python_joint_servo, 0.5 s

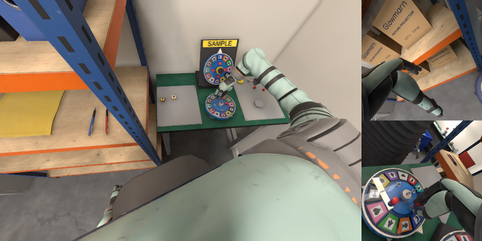R joints 12 58 -4 87 129 -109 -52, 378 -406 368, 0 -1 -100, -1 100 -1, 4, tips 13 30 104, 20 45 106, 6 48 105. L joints -29 16 -20 89 -19 -20 45, 177 243 81, -1 0 -100, -100 0 1, 81, tips 13 10 103, 18 -89 104, 3 -90 105. Torso joints 270. Base. Camera 101 -30 902, 39 -22 -89, -42 -91 4
right.servo_j([0.208, 1.013, -0.063, 1.526, 2.258, -1.898, -0.907])
right.gripper.move(0.004)
right.move_thumb(0.013, 0.030, 0.104)
right.move_index(0.020, 0.045, 0.106)
right.move_middle(0.006, 0.048, 0.105)
left.servo_j([-0.508, 0.275, -0.353, 1.548, -0.337, -0.353, 0.784])
left.gripper.move(0.081)
left.move_thumb(0.013, 0.010, 0.103)
left.move_index(0.018, -0.089, 0.104)
left.move_middle(0.003, -0.090, 0.105)
torso.move(0.270)
base.move(0.000, 0.000, 0.000)

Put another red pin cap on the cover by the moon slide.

right.servo_j([0.197, 1.006, -0.060, 1.526, 2.252, -1.893, -0.919])
right.gripper.move(0.000)
right.move_thumb(0.014, 0.041, 0.101)
right.move_index(0.019, 0.039, 0.104)
right.move_middle(0.005, 0.043, 0.103)
left.move_middle(0.003, -0.089, 0.105)
